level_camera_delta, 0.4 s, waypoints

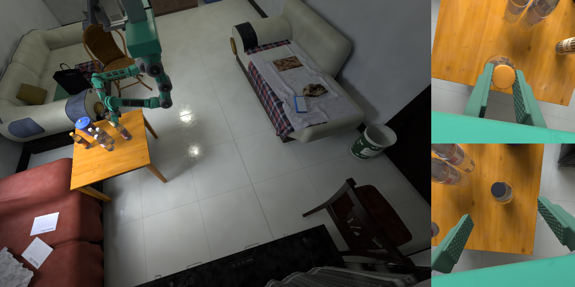R -1121 1170 1175, -30 93 -21, -57 0 82, 104. L -929 1163 925, -37 92 -13, -33 0 94, 29. Base. Camera 1990, -8 86 51, 100 9 0

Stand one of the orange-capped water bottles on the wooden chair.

R477499486499499502500 L523498480500494500471
